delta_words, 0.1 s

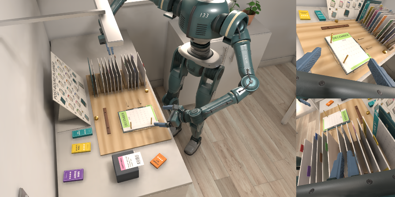R -221 987 1360, 26 62 -74, -96 12 -23, 9. L 86 1050 889, -79 46 39, 41 -7 91, 110. Base. Camera 1199, 1 72 70, 100 -2 0

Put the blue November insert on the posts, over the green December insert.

R left 27 down 24 away 37 tipaway 1 ccw 2 tipleft 6 open 1 L right 0 B500500500
